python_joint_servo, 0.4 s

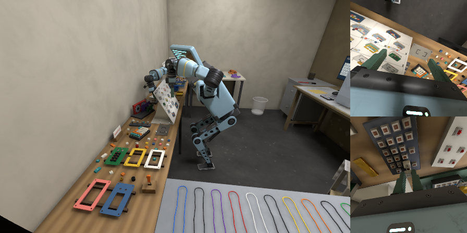R joints 142 19 -109 77 -59 87 64, 555 -98 56, -26 5 -96, -21 -98 1, 17. L joints 30 122 35 114 130 -98 39, 387 355 260, 0 0 -100, 0 100 0, 110. Torso joints 246. Base. Camera 407 1476 645, -3 -89 -46, -100 4 -1
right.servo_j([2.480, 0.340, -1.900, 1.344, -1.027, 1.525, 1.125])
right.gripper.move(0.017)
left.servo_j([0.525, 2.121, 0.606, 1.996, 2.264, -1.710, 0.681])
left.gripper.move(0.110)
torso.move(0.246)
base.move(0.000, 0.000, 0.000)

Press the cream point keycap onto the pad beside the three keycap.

right.servo_j([2.464, 0.342, -1.906, 1.353, -1.040, 1.506, 1.127])
right.gripper.move(0.000)
